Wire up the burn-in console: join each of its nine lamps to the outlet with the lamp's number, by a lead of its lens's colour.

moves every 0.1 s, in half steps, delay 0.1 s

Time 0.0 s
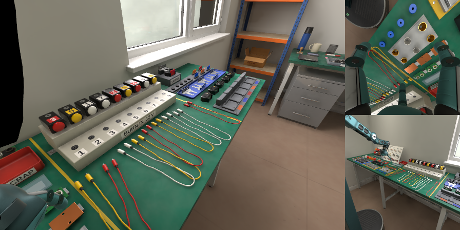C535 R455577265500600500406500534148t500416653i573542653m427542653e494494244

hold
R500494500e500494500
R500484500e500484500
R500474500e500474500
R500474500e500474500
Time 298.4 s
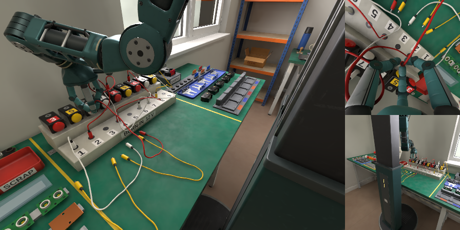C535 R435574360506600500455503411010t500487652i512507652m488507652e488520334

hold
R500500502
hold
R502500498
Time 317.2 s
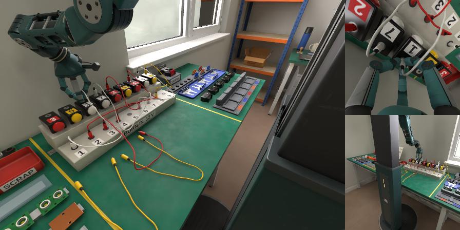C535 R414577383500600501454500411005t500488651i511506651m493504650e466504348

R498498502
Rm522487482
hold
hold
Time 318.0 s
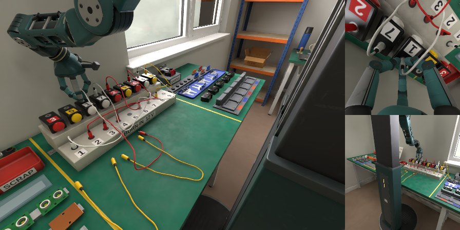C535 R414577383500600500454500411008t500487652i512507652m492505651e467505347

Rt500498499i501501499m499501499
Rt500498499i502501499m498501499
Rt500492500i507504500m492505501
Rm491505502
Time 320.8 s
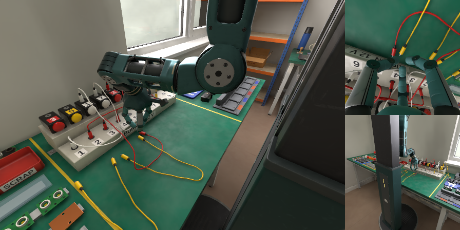C535 R471595364492600502434496425018t500482652i515509652m485509652e526527328

R500500500500502500500
R502508498503514505500
R507514495504528511500
R509518494506536513500
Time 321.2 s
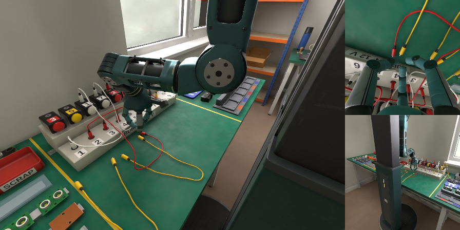C535 R472597364489599504428494431018t500482652i515509652m485509652e527527328

R511518494508538514500
R509520496508538514500
R509522496506536511500
R507528495504532511500
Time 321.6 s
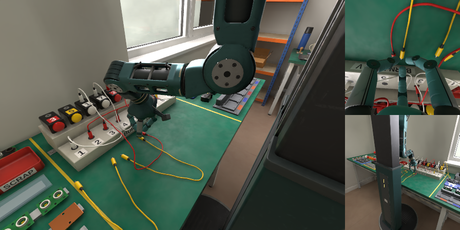C535 R474601363482597513413490452018t500482652i515509652m485509652e530527327

R505534495504528511500
R502532498
R500522500502506502500
R496512501
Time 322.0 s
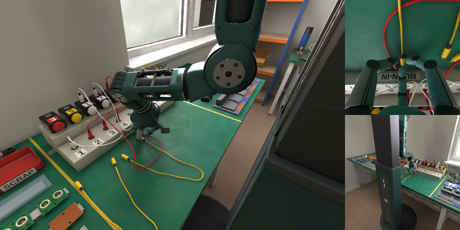C535 R474607363479596518408486464018t500482652i515509652m485509652e529527327

R495508503498500500500
R495508505
R495508505t500503500i498499500m501499501
R495506505t500505500i496498500m500500501
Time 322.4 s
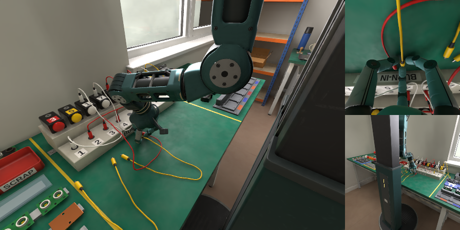C535 R473608363479596517408486464018t500482652i515509652m485509652e528527327

R495502505502500500500t500505500m499501500
R497502504503500505500t500501500i499500500m501500500
R498502502505498507500t500504498i495497498m506497498
R498498502
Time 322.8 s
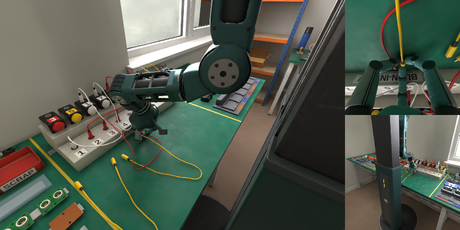C535 R472608364476595519408484464014t500486652i513508653m486508652e528527327

R498496502502500500500
R498494502494500491500
R496492501485500483500
R495492503480500476500
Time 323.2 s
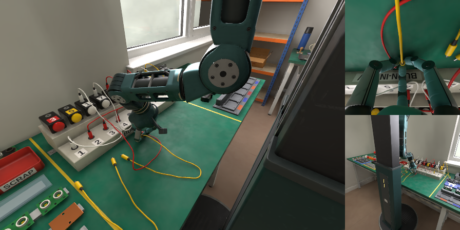C535 R472607364481597516407487464010t500486652i512507653m489507651e525527328

R495492503480500476500
R495492503480500476500
R497490504482500476500
R498494502489500484500
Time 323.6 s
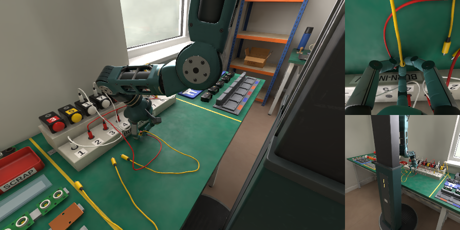C535 R472606364495600503406497465010t500487652i512507652m489506651e517527331

R500498500
hold
hold
hold
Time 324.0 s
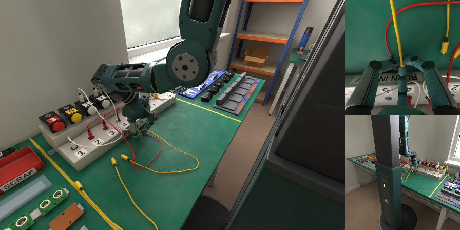C535 R472605364501600500406500465010t500487652i512507652m489506651e512527333

R507478505500486502500
R512458510500470502500
R518450515500464500500
R517454519500464500500
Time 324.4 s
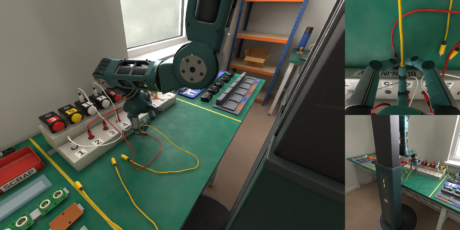C535 R473600366500600500412499453010t500487652i512507652m489506651e516527332

R511460528500462500500
R505468538500462500500
R498474544500464500500
R493480548500464500500
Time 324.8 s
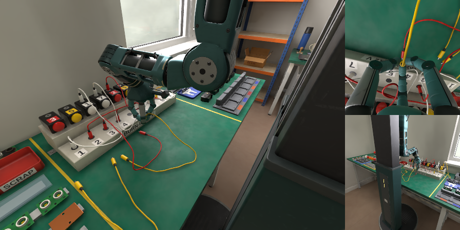C535 R475591373500600499429499430010t500487652i512507652m489506651e521527330

R481486545502462500500
R474492542502464500500
R465498538502464500500
R459502537500464500500
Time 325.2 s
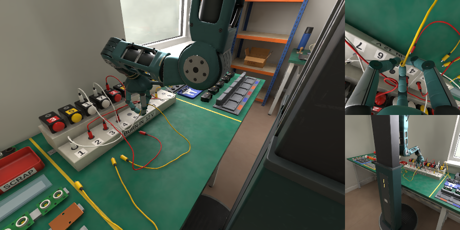C535 R470589382500600499450499414010t500487652i512507652m489506651e517527332

R443504544500464500500
R436506551500468500500
R455512536502480500500
R481518515i496497498m503498499
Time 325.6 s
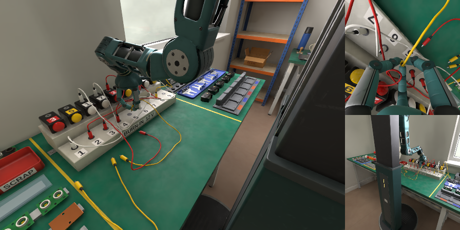C535 R460591391500600499469499405010t500487652i512507653m489506651e509526338

R498514500i496498498m502499499
hold
R502500498m502499499
hold
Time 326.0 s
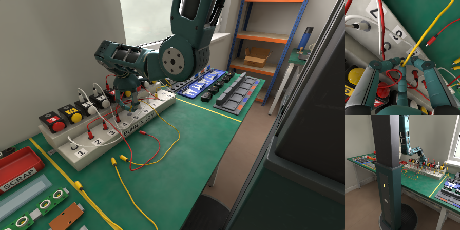C535 R459593391500600500470500405010t500487652i512507652m489506651e508526338

hold
R498506500
R496510499
R496510499
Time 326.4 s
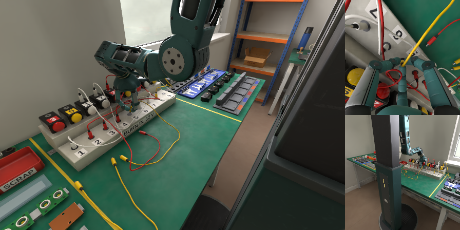C535 R459593391500600500469500405010t500487652i512507652m489506651e508526338

R496508499
R496506499
R494502499
R492500499
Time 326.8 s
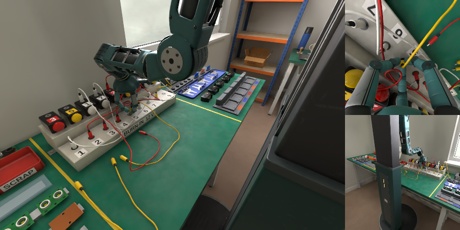C535 R458595391500600500469500405009t500487652i512507652m489506651e507525339

R492498499
R492500499
R492500499
hold
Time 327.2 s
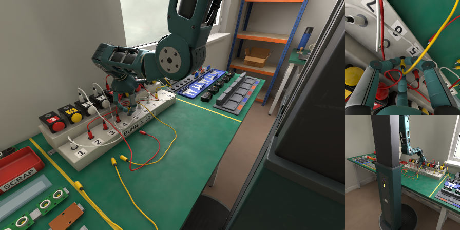C535 R457595391500600500469500405009t500487652i512507652m489506651e506525339

hold
hold
hold
hold
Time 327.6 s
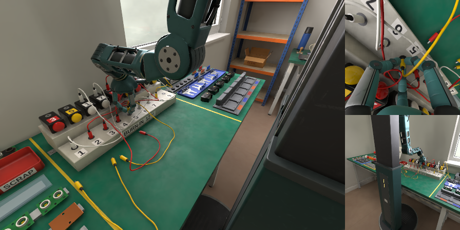C535 R457595390500600500469500405009t500487652i512507652m489506651e506525339

hold
Rt500504498i494497497m504498498
Rt500509495i488493493m510494494
R500502500t500514492i482489488m517490489
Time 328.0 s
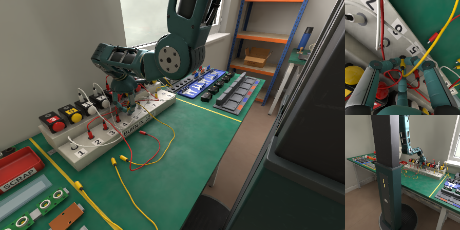C535 R456595390500600500469500405008t500488651i511506652m490506651e506525339

R500504500t500515492i480489487m518490488
R500506500
R498506500
R498512500t500516491i478487485m520489487
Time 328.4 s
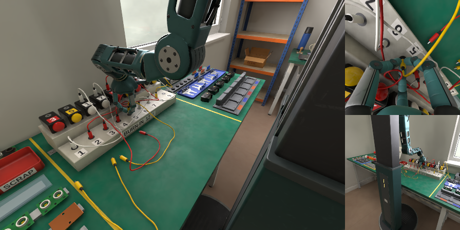C535 R457595390500600500469500405006t500489651i511506652m491505650e506525339

R498520500t500518489i476486482m522487484
R498524500t500520488i473485480m524486482
R498526498
R500524498
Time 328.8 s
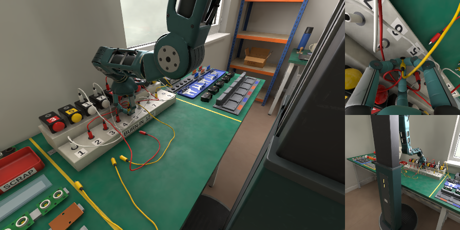C535 R457598391500600500469500405005t500489651i511506651m491505650e505525340

R498518498498498500500
hold
hold
R498506498
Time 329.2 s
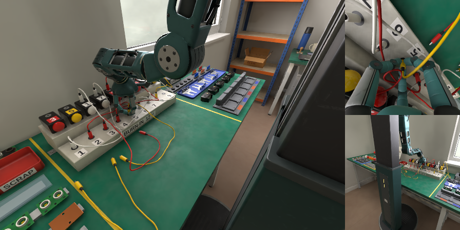C535 R457598391500600500470500405005t500489650i511506651m491505650e505525340

R498498498
R498498498
hold
R498498498
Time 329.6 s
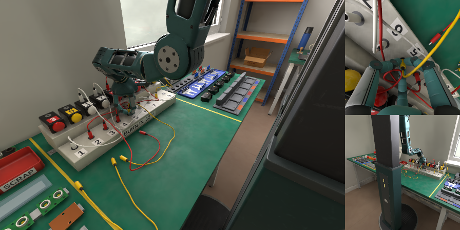C535 R457597391500600500470500405006t500489651i511506651m491505650e506525339

hold
Rt500518490i476486483m522488485
R498500500t500515492i481489487m517490488
R500500500t500513493i483490489m515491490
Rt500507496i488493493m509495494
Rt500496499i500500498m498501499
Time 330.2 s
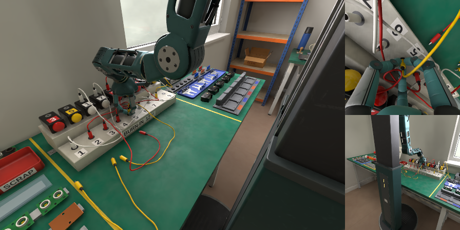C535 R457597390500600500470500405007t500489651i511506651m490506651e506525340

Rt500489502i508505501m491505502
Rt500488502i509505501m489506502
Rt500490502i508505502m489506503
Rt500493501i504502501m491505502
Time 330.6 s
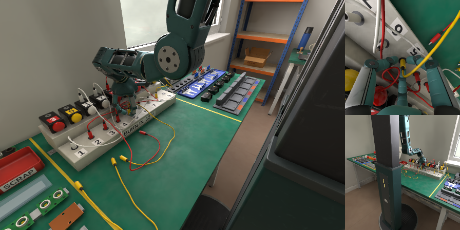C535 R457597390500600500470499405027t500478652i519511652m482510652e506525339

Rm493504501
R500494502
R500462502
R500426500500502500500t500502500i497498500m501500500
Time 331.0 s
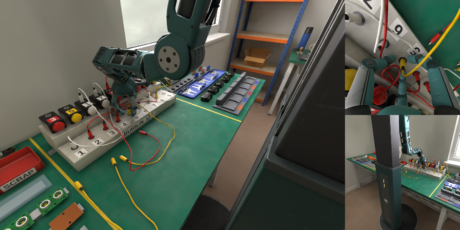C535 R457595391500600499470500405034t500474653i520512653m477513653e506525339

R503414492500506500500t500506500i495497500m504498500
R510426481500512500500
R520458469500522500500t500506500m505497500
R526484460502532502500m505497500
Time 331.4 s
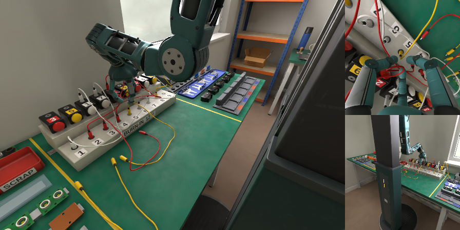C535 R458581388499600500464500407025t500479653i516509653m480512653e508526338

R526504458500536502500t500509496i489494495m511494495
R526512460500536502500t500516492i479488488m519489489
R527520462500536502500i482490490m515491491
R529524465500534502500t500504499i494497497m505497498
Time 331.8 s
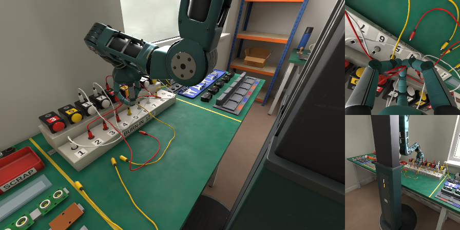C535 R464582379497600501440499420000t500492648i505503648m493504647e513527334

R526530468500534502500t500500501i498499500m500500501
R526538470500536502500t500499502i500500501m498501502
R524552478499536504500t500499501i500500501
R523562488499532504500t500493502i509505503m494504503
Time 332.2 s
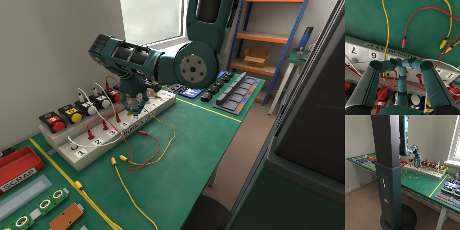C535 R469588373496600502424498435002t500490650i506504649m491505649e516527332

R515544495498522502500t500493502i509505503
R504516499m495503502
hold
Rt500499500
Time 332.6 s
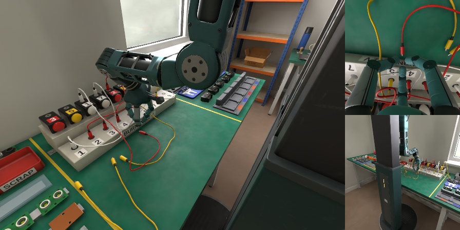C535 R471595372495600502416497446017t500483652i514508652m485508652e517527332

R502504500502498502500
R509520498506498511500
R518538493512500521500
R522546490515500527500
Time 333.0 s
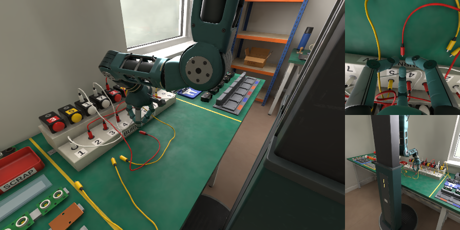C535 R472598372490599504417494445018t500482652i515509652m485509652e519527331

R521546488513500529500
R514534492509500518500
R505522497503500507500
R495514503
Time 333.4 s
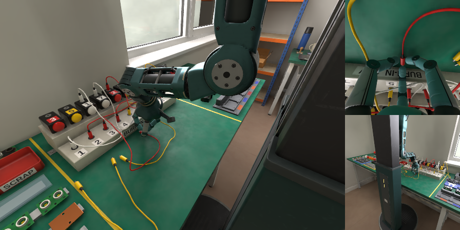C535 R475606371475596512418486444018t500482652i515509652m485509652e530527325

R493512503
R491508502
R494506501t500502500i498499500m499501501
R493506503t500505500i496498500
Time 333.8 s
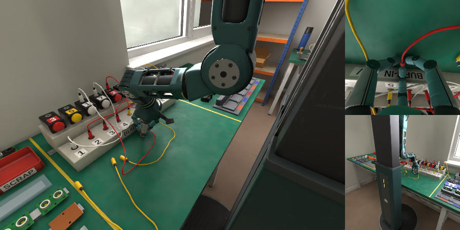C535 R474607371475596513418486444017t500483652i515509652m485508652e529527326

R491506502500500500500
R491506502501500504500i499500500
R491506502503498507500t500504498i495497497m503498499
R493504503i494497497
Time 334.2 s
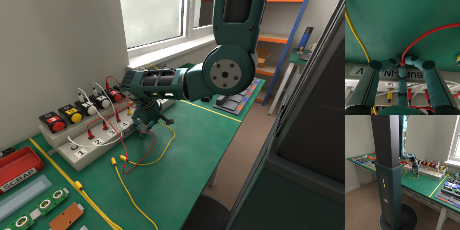C535 R473608372471595514419484444013t500486653i513508653m488507651e530527325

R495500503500500498500
R498496502494500487500
R500494500488500477500
R502492498485500473500
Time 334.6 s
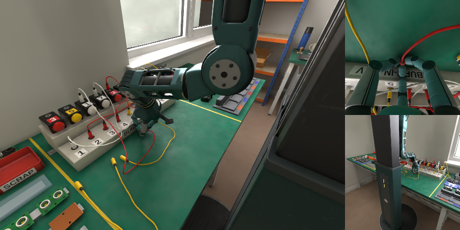C535 R473607371477597511418487444011t500486652i513507652m489507651e527527327

R505492497485500471500
R507492497485500471500
R507490497487500473500
R505494497491500482500
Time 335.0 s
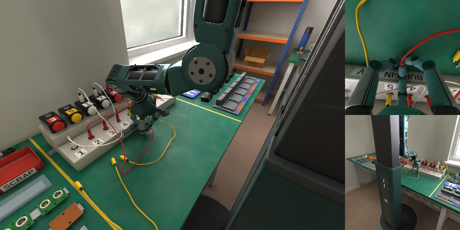C535 R475605371496600501416498445011t500486652i513507652m489507651e518527331

hold
hold
hold
hold
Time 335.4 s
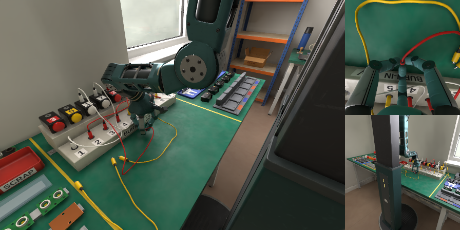C535 R475605370500600500416500445011t500486652i513507652m489507651e517527332

R496458491500486498500
R491418480503472496500
R487396473503464496500
R485402471503464496500
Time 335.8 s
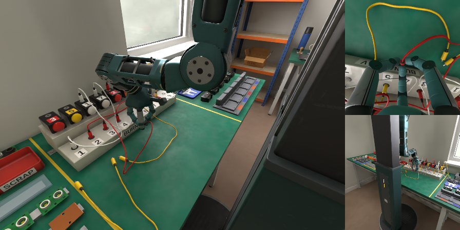C535 R474592367502600501426502433011t500486652i513507652m489507651e521527330

R478422474502468498500
R474448477500472500500
R469462478500474502500t500504498i494497497m501499499
R467464478501476504500m502499499
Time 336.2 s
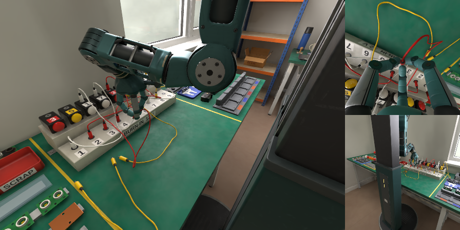C535 R469579362501600503441503419011t500486652i513507652m489507650e521527329

R467466478501476504500t500503499i495497498m501500500
R466466475501476504500
R464468475501476506500
R464468477501476504500
